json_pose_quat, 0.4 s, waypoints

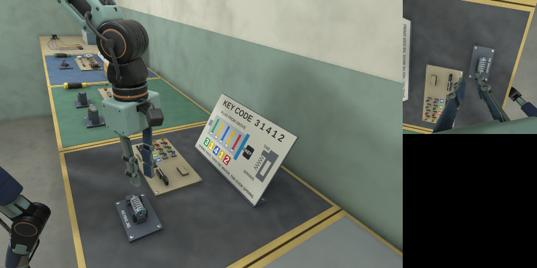R 607 -104 84, 8 -1 -100, -57 -82 -4, 28. Camera 698 -536 437, 7 87 -49, 100 -3 9
{"arm": {"position": [0.607, -0.104, 0.084], "rotation": [0.006, -0.953, 0.300, -0.040], "gripper": 0.028}}

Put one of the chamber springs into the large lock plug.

{"arm": {"position": [0.608, -0.044, 0.081], "rotation": [0.018, -0.993, 0.082, -0.079]}}
